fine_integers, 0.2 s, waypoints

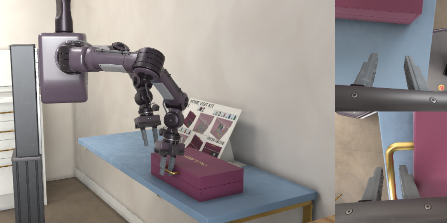R 412 -245 67, -17 -4 -98, 95 25 -17, 24. L 417 29 117, 9 -33 -94, -97 -25 0, 40. Base. Camera -23 -1852 607, 26 95 -18, 96 -26 0
41190,-24523,6667,-18500,-23982,2099,2383,41694,2901,11727,22958,-17784,4054,3969,0,0,0

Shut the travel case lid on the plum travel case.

41487,-24470,7180,-18512,-23961,2094,2447,41747,2931,11706,22954,-17775,4051,3969,7,5,-1
